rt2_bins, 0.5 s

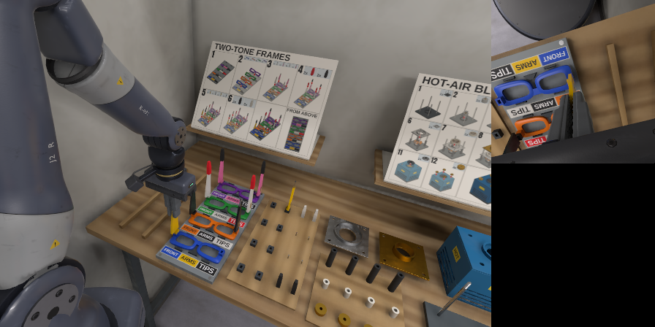R 335 -161 98, 0 0 -100, 56 83 0, 4. Camera -154 -221 568, 81 -19 -55, -18 -98 8

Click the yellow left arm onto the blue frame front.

0 128 128 127 128 128 128 203
